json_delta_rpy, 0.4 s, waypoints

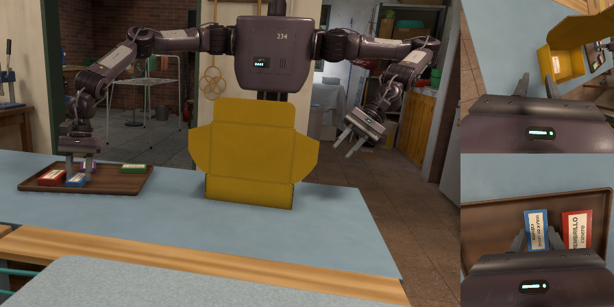R 586 -509 825, 25 5 -97, 20 -98 0, 44. L 461 253 959, 39 -57 -73, -27 -82 50, 33. Base. Camera 1495 118 1200, -95 -18 -26, -20 98 6

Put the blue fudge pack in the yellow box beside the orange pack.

{"right": {"position": {"x": -1.8, "y": 5.1, "z": 30.9}, "rotation": {"roll": 0.0, "pitch": -0.2, "yaw": 0.0}, "grip": 0.37}, "left": {"position": {"x": 0.3, "y": -0.1, "z": -0.2}}, "base": {"forward": -0.1, "left": 0.0, "turn_left": 0.0}}
